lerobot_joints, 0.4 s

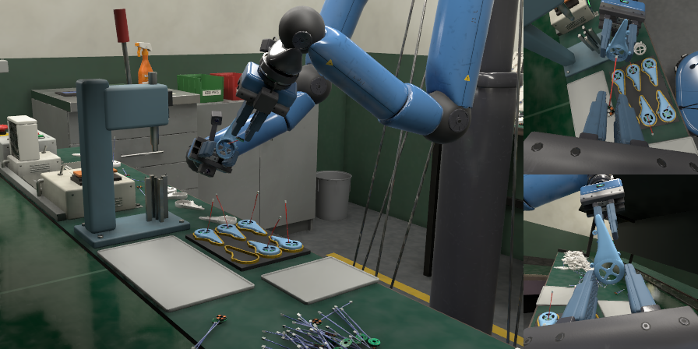R joints -1 14 51 103 -95 41, 477 7 177, -1 97 24, 91 -10 41, 39. L joints 2 -1 126 33 -103 89, 462 113 242, 30 -52 -80, -91 10 -41, 15. Torso joints 718. Base. Camera 740 1178 426, -28 -93 -24, -96 28 1
{"right_j1.pos": -0.9, "right_j2.pos": 14.2, "right_j3.pos": 51.2, "right_j4.pos": 102.9, "right_j5.pos": -95.2, "right_j6.pos": 41.2, "right_grip.pos": 41, "left_j1.pos": 2.4, "left_j2.pos": -0.6, "left_j3.pos": 125.6, "left_j4.pos": 33.1, "left_j5.pos": -103.4, "left_j6.pos": 89.1, "left_grip.pos": 16, "t1.pos": 718.2, "forward.pos": 0.0, "left.pos": 0.0, "turn_left.pos": 0.0}

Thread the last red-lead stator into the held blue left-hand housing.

{"right_j1.pos": -0.9, "right_j2.pos": 14.2, "right_j3.pos": 51.2, "right_j4.pos": 102.9, "right_j5.pos": -95.3, "right_j6.pos": 41.2, "right_grip.pos": 0, "left_j1.pos": -1.5, "left_j2.pos": -1.3, "left_j3.pos": 125.2, "left_j4.pos": 31.1, "left_j5.pos": -100.6, "left_j6.pos": 91.7, "left_grip.pos": 7, "t1.pos": 718.2, "forward.pos": 0.2, "left.pos": 0.1, "turn_left.pos": 0.0}
